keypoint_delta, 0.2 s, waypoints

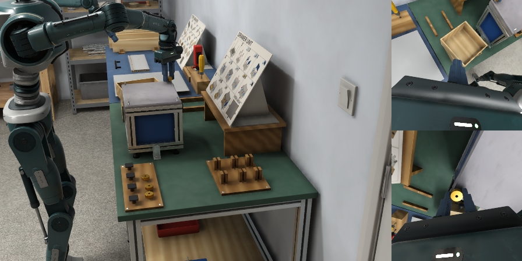R -121 586 1863, 0 100 0, -64 0 -77, 27. L -387 495 2185, 56 76 -32, -49 -1 -87, 0. Base. Camera 1641, -1 41 91, 100 2 0

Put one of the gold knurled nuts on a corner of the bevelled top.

R500501500489500471511500529 L500500500498500496502500504 B500500500
